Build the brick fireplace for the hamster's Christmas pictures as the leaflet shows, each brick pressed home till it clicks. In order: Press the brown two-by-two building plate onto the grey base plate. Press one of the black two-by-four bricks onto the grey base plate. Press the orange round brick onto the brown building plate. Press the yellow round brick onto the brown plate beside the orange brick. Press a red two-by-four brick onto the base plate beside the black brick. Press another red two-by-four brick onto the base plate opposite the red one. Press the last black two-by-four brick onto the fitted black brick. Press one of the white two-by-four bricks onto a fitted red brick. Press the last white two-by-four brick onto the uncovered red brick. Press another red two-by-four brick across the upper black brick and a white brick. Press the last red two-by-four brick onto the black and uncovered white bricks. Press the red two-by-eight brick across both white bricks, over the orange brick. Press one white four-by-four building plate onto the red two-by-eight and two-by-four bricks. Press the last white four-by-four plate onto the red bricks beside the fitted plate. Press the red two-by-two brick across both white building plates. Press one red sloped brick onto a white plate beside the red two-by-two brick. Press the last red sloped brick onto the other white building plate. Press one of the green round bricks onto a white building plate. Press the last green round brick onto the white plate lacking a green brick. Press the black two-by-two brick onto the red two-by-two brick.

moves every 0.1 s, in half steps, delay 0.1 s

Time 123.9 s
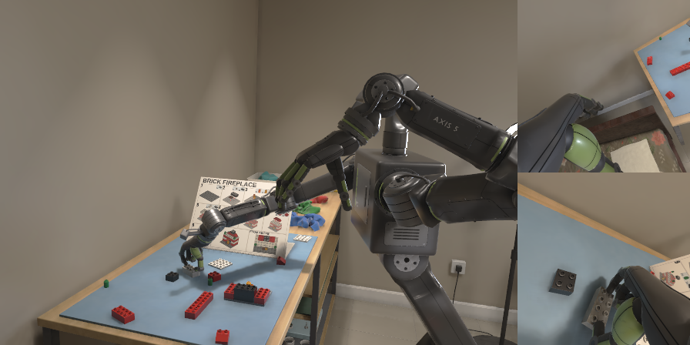C510 R448646579500600500429500570030t516516607i516578608m506544570r491540562l479539556e528588608 L530545427500600500600500498096t515512623i521394624m504394625r487393622l472396602e618530400

hold
Rm500500497r500500497l500500498
R502496501
R502484501500496500500
R502468501500490500500t500503500m500501498r499501499l500501499
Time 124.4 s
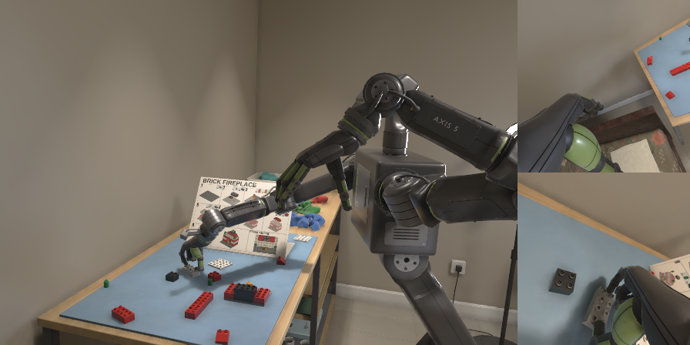C510 R448646579500600500428500570030t516516607i516578608m506544567r491540559l479540554e528588608 L530545427500600500600500498096t515512623i521394624m504394625r487393622l472396602e618530400

R502454501500482500500
R504450498500472500500
R512452491500466500500m500500499r500501499l500501499
R519456482500464500500e509478534
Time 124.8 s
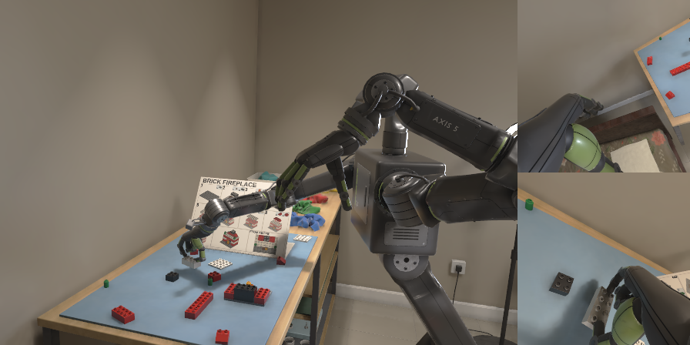C510 R449636579500600501418500557030t516516608i516578608m506545565r490541558l478541553e529585613 L530545427500600500600500498096t515512623i521394624m504394625r487393622l472396602e618530401

R525468471500464500500e508482529
R532480464498464499500
R535492461498464499500
R536494460500464500500
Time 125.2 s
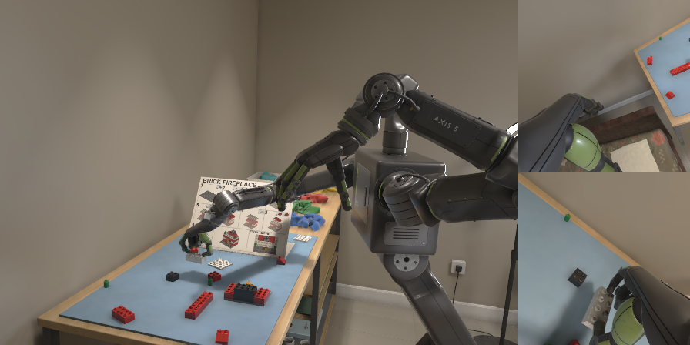C510 R454631573500600501407500536030t516516608i516578608m506545564r490542557l478542552e531582620 L530545427500600500600500498096t515512623i521394624m504394625r487393622l472396602e618530400

R536498460500466500500
R536498460498464499500
R535498461498464499500
R536498462498464499500
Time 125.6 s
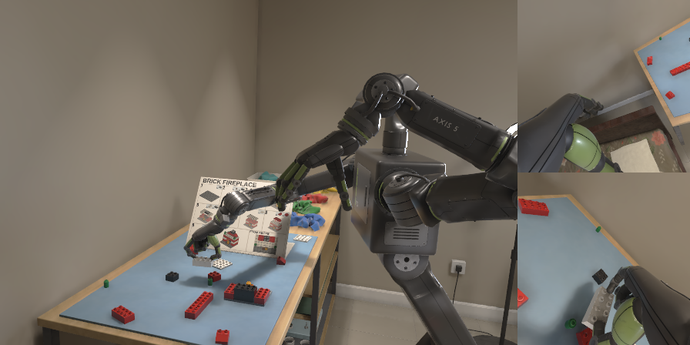C510 R462630563500600501400500506030t516516608i516578608m506544564r490542557l478542552e533583623 L530545427500600500600500498096t515512623i521394624m504394625r487393622l472396602e618530400

R538498461500464500500
R536498460500464500500e502494507
R536498460498464499500
R536496462498466499500
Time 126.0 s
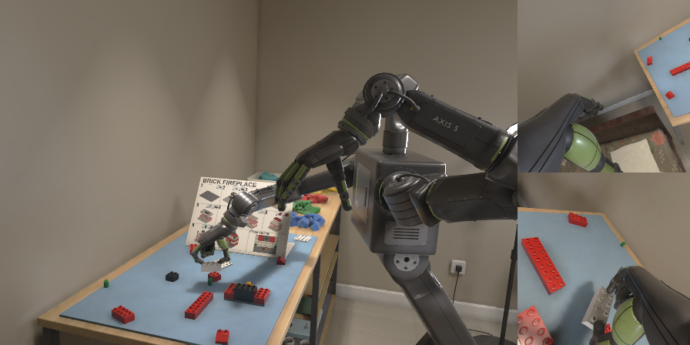C510 R469630555500600501402500482030t516516608i516578608m506544564r490542557l478542552e534583624 L530545427500600500600500498096t515512623i521394624m504394625r487393622l472396602e618530400

R536498462500466500500
R538498464500464500500
R540498465497464500500
R541498466498464499500
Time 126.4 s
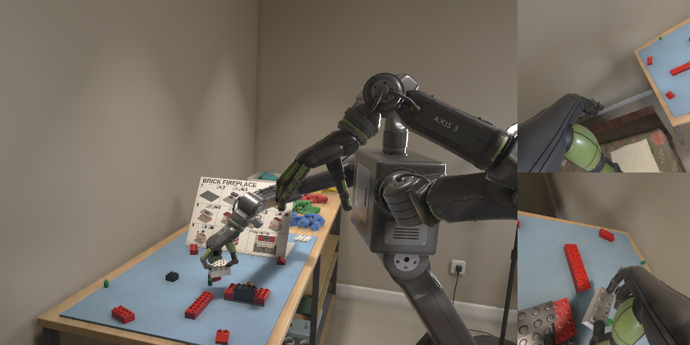C510 R477630545500600501411500454030t516516608i516578608m506544564r490542557l478542552e534582625 L530545427500600500600500498096t515512623i521394624m504394625r487393622l472396602e618530400

R543498467500464500500
R544496468500464500500
R548498474498464499500e498490503
R550498478498464499500
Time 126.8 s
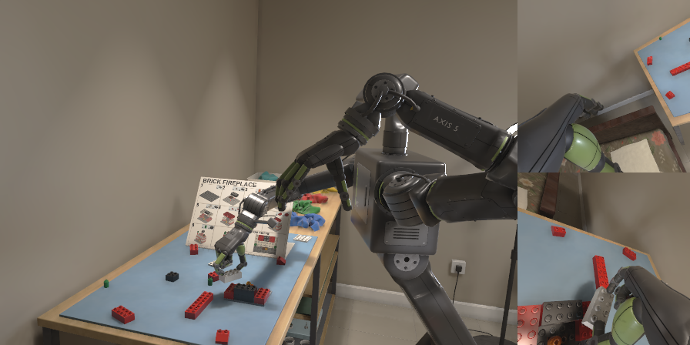C510 R487630538500600501427500432030t516516608i516578608m506544564r490542557l478542552e534582625 L530545427500600500600500498096t515512623i521394624m504394625r487393622l472396602e618530400

R552498484498464499500
R553498490500464500500
R554498496500464500500
R554498501498466499500
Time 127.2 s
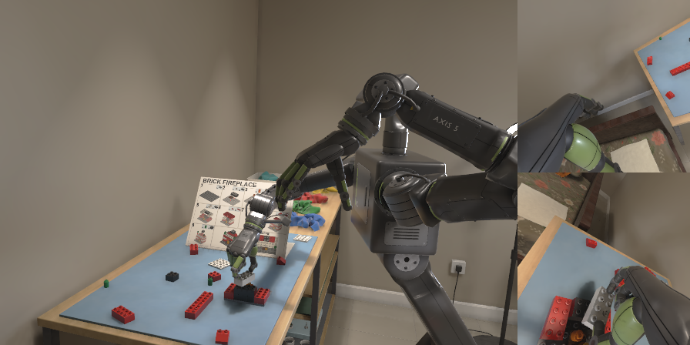C510 R498630534499600500448500414030t516516608i516578608m506544564r490542557l478542552e535580627 L530545427500600500600500498096t515512623i521394624m504394625r487393622l472396602e618530400

R553498503498466499500
R548500504500468500500
R536504502501476498500
R523508503500486497500
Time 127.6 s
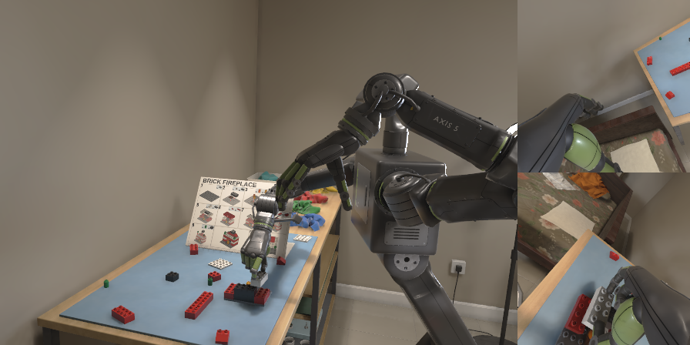C510 R509630534499600500471500404030t516516608i516578608m506544564r490542557l478542552e537579630 L530545427500600500600500498096t515512623i521394624m504394625r487393622l472396602e618530400

R510506503498492499500
hold
hold
hold
R502506501
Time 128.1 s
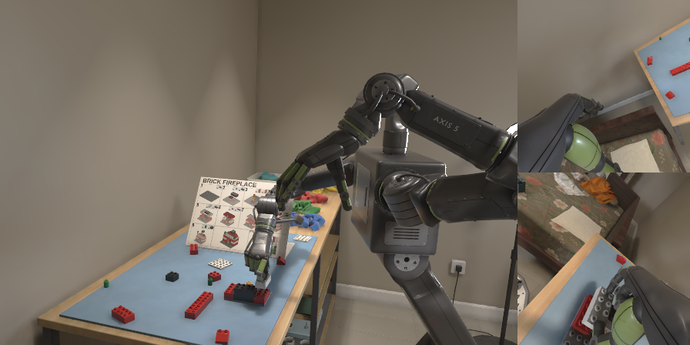C510 R510631534500600499476499403030t516516608i516578608m506544564r490542557l478542552e537579631 L530545427500600500600500498096t515512623i521394624m504394625r487393622l472396602e618530400

R502514501503500500500
R500520503
R500522503
R499522502
